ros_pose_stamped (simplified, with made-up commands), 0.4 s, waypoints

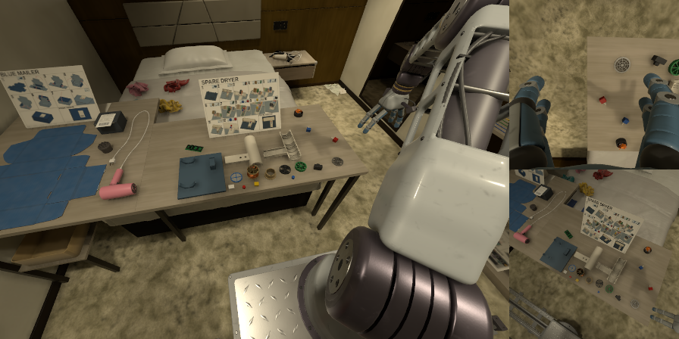R 716 -461 226, 0 0 -100, -5 100 0, 126, tips 18 -74 147, 18 74 147, -18 74 147, -18 -74 147. Base. Camera 191 174 723, 62 -12 -78, -20 -98 0
pose: {position: {x: 0.7160, y: -0.4614, z: 0.2260}, orientation: {x: -0.026, y: 1.000, z: 0.000, w: 0.000}}
gripper: {position: 0.1261}
thumb: {thumb_x: 0.0184, thumb_y: -0.0739, thumb_z: 0.1467}
index: {index_x: 0.0184, index_y: 0.0736, index_z: 0.1467}
middle: {middle_x: -0.0184, middle_y: 0.0736, middle_z: 0.1467}
ring: {ring_x: -0.0184, ring_y: -0.0737, ring_z: 0.1467}
base: {forward: 0.0000, left: 0.0000, turn_left: 0.000}

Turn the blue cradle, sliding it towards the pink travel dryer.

pose: {position: {x: 0.7104, y: -0.3129, z: 0.2309}, orientation: {x: -0.160, y: 0.987, z: 0.003, w: -0.002}}
